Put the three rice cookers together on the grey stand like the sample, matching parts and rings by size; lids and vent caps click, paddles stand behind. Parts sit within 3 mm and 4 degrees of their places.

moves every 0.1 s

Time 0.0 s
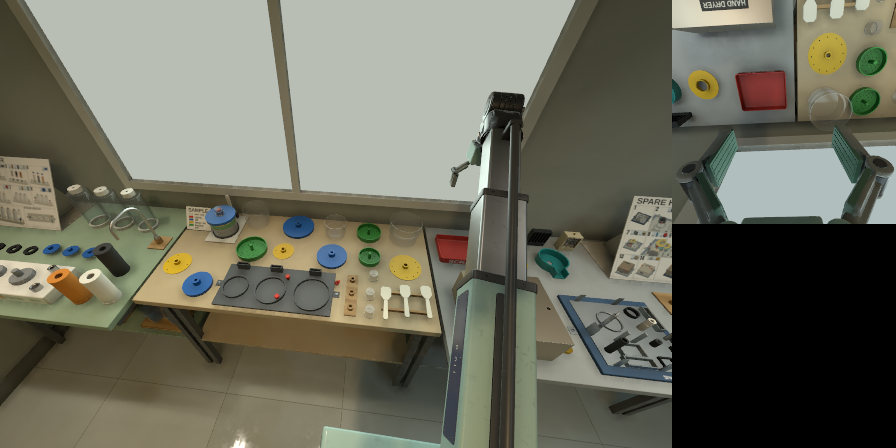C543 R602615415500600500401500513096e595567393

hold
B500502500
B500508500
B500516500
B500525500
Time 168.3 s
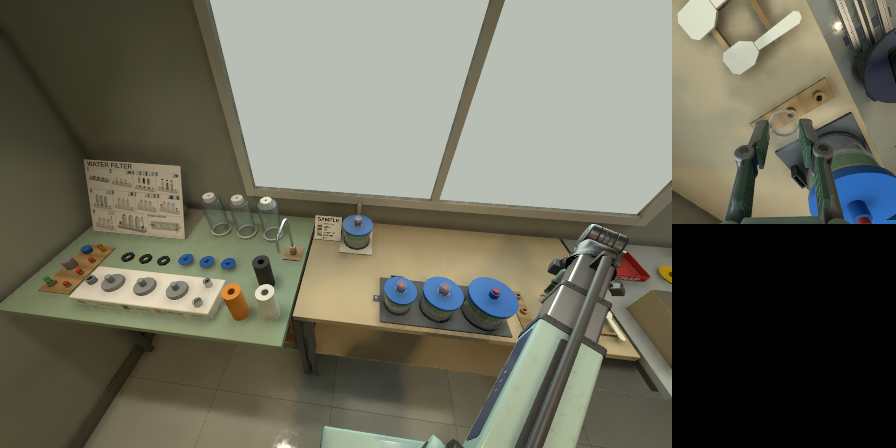C543 R658673358500600500435500424033e641618341

R469479501500525500500
R466481500500525500500
R465482501500525500500
R464483501501525500500
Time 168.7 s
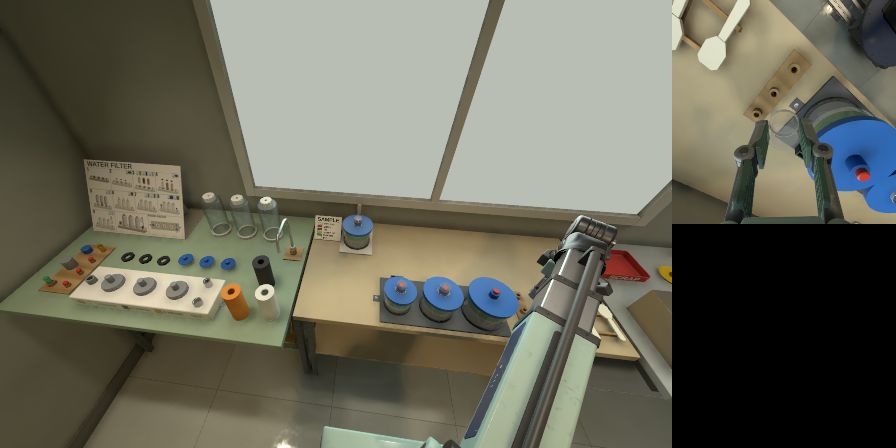C543 R647666358500600500416500446033e631613340

R464484501500525500500
R460483501500524501500
R457482501500523501500
R455482501500523501500
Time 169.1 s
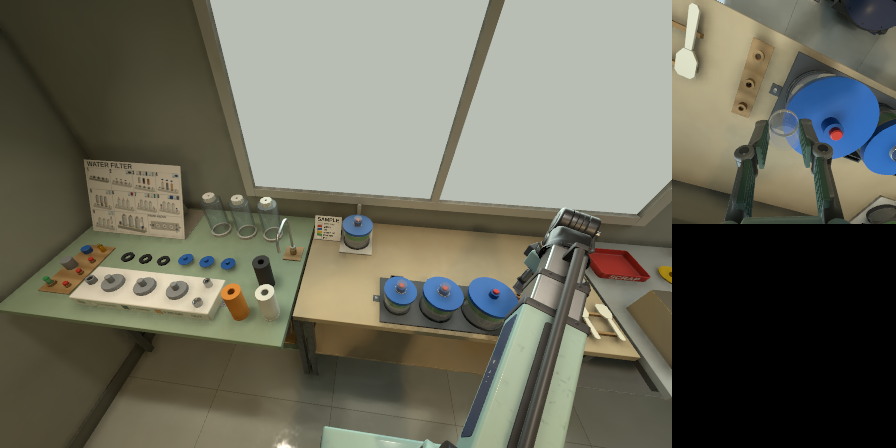C543 R634660359500600500404500471032e620608339

R457484501500524500500
R463488501500525500500
R470492501500524500500
R478498500501522501500
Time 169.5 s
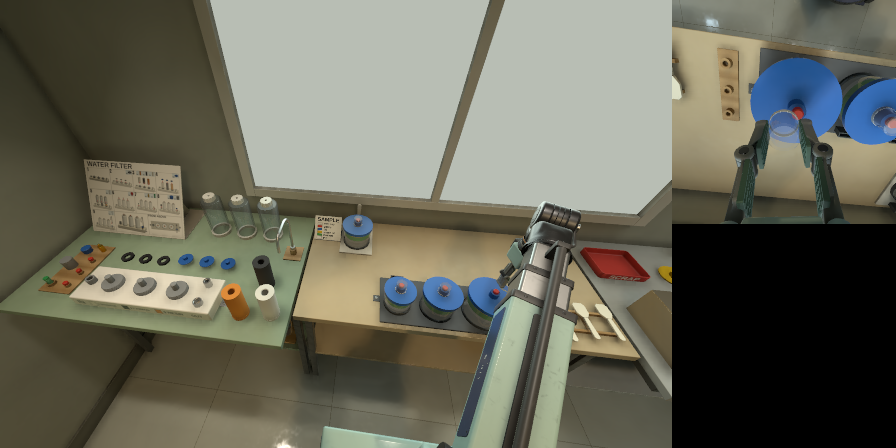C543 R622656359501600500400501498032e609605339

R484501500501518501500
R491503500500512501500
R496502501500506500500
R499501501
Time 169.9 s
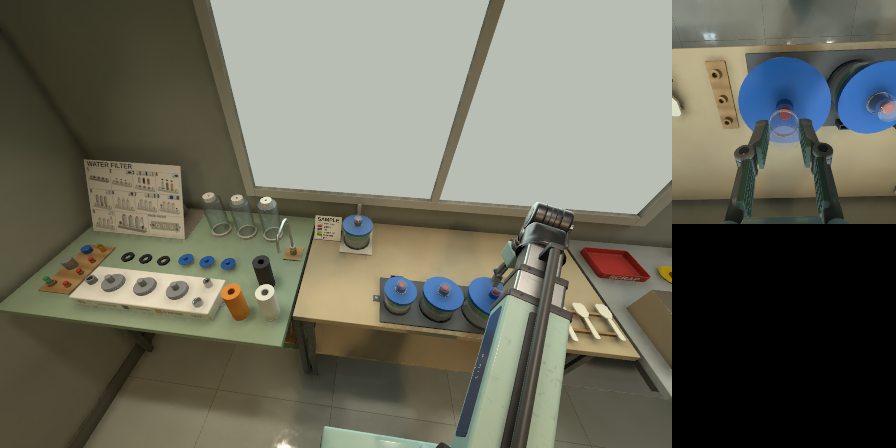C543 R619657359500600500401500512032e605605338

hold
hold
R499506500
R499512499
R499515499499500501500
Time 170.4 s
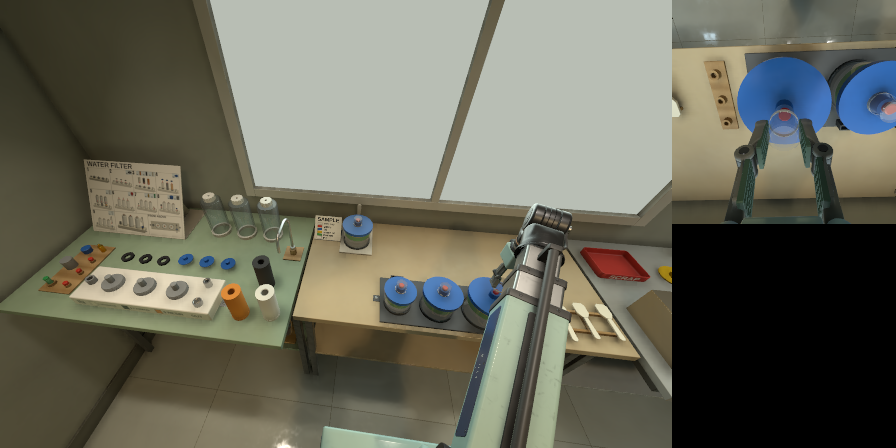C543 R619659359500600500401500512032e605607338

R500515500
R500516500
R500518500500500500500
R500517500
